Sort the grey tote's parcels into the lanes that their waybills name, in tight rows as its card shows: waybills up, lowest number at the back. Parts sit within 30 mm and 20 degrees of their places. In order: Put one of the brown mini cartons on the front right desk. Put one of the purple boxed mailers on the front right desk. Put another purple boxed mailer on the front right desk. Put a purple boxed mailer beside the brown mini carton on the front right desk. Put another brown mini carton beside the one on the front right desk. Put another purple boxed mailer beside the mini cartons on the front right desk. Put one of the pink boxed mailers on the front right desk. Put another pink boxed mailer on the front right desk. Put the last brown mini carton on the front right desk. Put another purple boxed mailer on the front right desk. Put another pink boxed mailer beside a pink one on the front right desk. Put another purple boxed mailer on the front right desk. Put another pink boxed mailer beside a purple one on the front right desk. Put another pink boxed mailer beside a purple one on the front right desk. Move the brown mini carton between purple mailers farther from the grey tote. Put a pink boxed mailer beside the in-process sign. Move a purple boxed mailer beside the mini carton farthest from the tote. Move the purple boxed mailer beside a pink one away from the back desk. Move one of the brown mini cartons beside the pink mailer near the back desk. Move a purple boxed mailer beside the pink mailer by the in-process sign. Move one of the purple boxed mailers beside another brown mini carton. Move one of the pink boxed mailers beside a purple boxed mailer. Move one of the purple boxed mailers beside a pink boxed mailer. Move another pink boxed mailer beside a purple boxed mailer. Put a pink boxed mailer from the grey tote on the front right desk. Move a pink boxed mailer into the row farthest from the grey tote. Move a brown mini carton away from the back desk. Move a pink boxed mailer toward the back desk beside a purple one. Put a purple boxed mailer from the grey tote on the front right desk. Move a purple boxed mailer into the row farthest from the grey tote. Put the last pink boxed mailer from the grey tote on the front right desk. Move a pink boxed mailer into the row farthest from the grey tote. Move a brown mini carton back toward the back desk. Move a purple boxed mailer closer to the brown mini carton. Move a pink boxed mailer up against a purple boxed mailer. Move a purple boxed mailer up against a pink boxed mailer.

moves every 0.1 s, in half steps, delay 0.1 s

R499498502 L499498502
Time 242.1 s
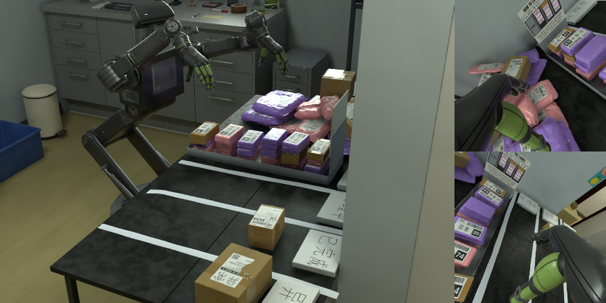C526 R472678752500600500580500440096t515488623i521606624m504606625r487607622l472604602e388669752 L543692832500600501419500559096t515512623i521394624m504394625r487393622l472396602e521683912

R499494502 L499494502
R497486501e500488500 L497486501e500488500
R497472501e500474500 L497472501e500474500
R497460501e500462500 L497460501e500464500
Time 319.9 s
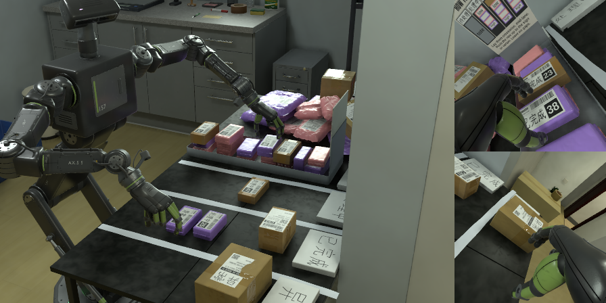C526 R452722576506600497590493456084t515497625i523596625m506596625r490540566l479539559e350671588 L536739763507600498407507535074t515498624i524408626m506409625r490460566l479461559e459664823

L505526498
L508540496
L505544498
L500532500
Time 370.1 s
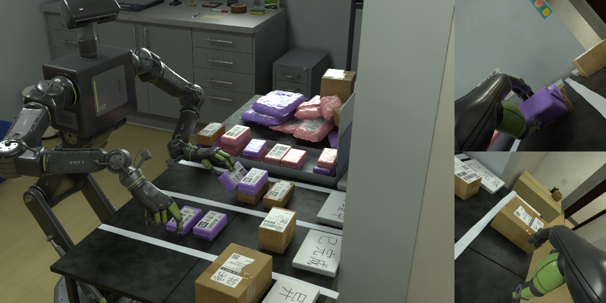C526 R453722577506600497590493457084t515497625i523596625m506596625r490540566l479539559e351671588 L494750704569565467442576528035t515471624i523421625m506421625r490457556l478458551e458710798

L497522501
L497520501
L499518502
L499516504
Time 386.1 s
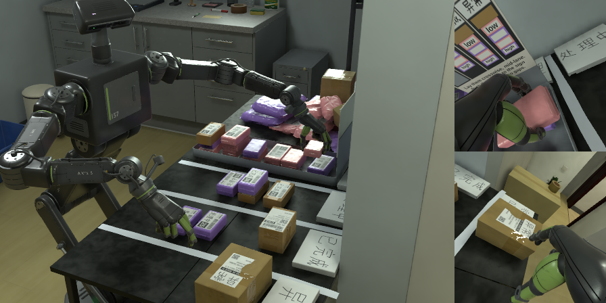C526 R464719568508598519584503446096t515490624i524603625m506603625r490540566l479539559e361672573 L572734720489597480404495529060t515489625i524415625m506414625r491459557l479459552e494677783

R515486554535510497500 L435466442476490528500e497488508
R513486555537512498500 L435466444476490526500
R513486555537512498500 L435466444476490526500r500499499
R513488555537510498500 L435468444476490526500
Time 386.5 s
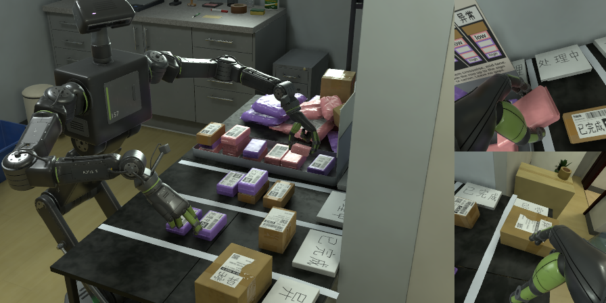C526 R467716581512589543579518441096t515490624i524603625m506603625r490540566l479539559e364673573 L558727707473588462405481523060t515489625i524415625m506414625r490458556l478459551e493675785

R515488554535510497500 L435466444476490526500
R513488553535512497500 L435468442476490528500
R513490555537510498500 L435470442476490528500
R513490555537510498500 L435472444476490526500
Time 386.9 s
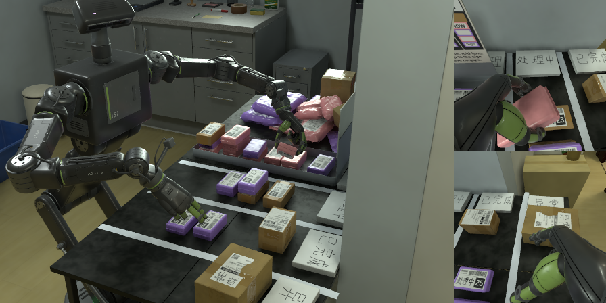C526 R470714592517577562575530441096t515490624i524603625m506603625r490540566l479539559e366675574 L546721695462576447408468521060t515489625i524415625m506414625r490457556l478459551e492675786

R513494555535512497500 L435472444476490526500
R512496557535512497500e508512503 L435474444476490526500e500500500
R514496558537510498500e508512503 L433476443476490526500
R514498558537510498500 L433476443474490525500
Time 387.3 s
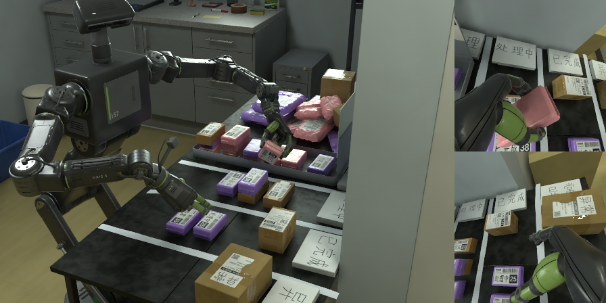C526 R474713605524558578571545445096t515490624i524603625m506603625r490540566l479539559e367678574 L531715682454557432413455520060t515489625i524415625m506414625r490457556l478459551e492675787

R512500557535510497500 L434480441476490526500
R513500555535512497500 L434482441476490526500
R514500558535512497500 L433480443476490526500
R513500560537510498500 L431482442476490526500
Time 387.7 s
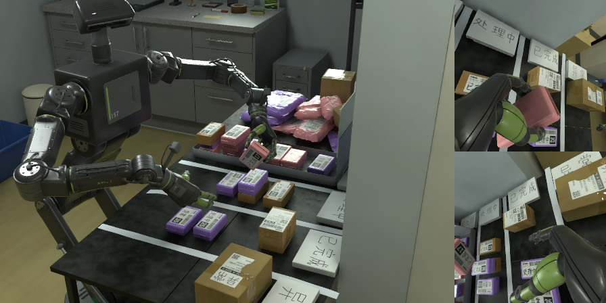C526 R478712620533532589567559454096t515490624i524603625m506603625r490540566l479539559e369683576 L515710668451531418423441523060t515489625i524415625m506414625r490457556l478459551e492679785

R512500557537510498500 L431482442476488526500
R512500557535512497500 L431484442476488526500
R512500557533512497500 L433484443476490526500
R512500551530510498500 L441484450480492523500
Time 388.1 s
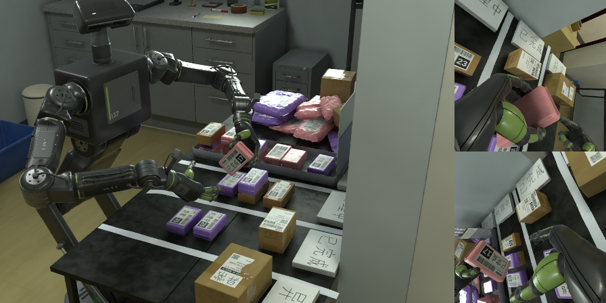C526 R481712632541508591564568465096t515490624i524603625m506603625r490540566l479539559e370690578 L501706655455508411433432528060t515489625i524415625m506414625r490457556l478459551e492686780

R509500541524508498500 L454486461483494518500e500530477
R503498522513504498500 L474492478490496509500
hold
R497498501
